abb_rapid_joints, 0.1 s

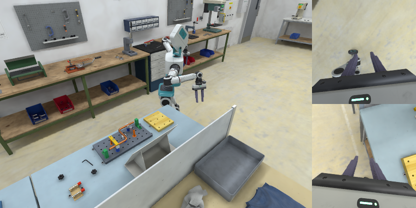R joints 74 107 -64 124 -100 95 87, 300 -548 186, 12 -32 -94, -94 -34 0, 48. L joints 51 132 -52 132 113 -78 106, 204 469 182, 0 0 -100, 98 17 0, 50. Torso joints 359. Base. Camera -5 -2049 1147, -7 83 -56, 100 8 -2
T_ROB_R: MoveAbsJ [73.8,107.3,-63.7,124.2,-100.0,95.2,86.7], vmax, fine, tool0;
T_ROB_R: g_MoveTo 47.6;
T_ROB_L: MoveAbsJ [50.5,131.5,-52.0,131.8,113.0,-78.1,106.4], vmax, fine, tool0;
T_ROB_L: g_MoveTo 50.0;
Set_torso [358.8];
Set_base [0.0,0.0,0.0];

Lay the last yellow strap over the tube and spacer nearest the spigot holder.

T_ROB_R: MoveAbsJ [73.8,107.4,-63.8,124.2,-100.0,95.1,86.6], vmax, fine, tool0;
T_ROB_L: MoveAbsJ [50.7,131.7,-52.1,132.0,113.0,-78.0,106.4], vmax, fine, tool0;
Set_base [41.9,-2.8,-7.5];
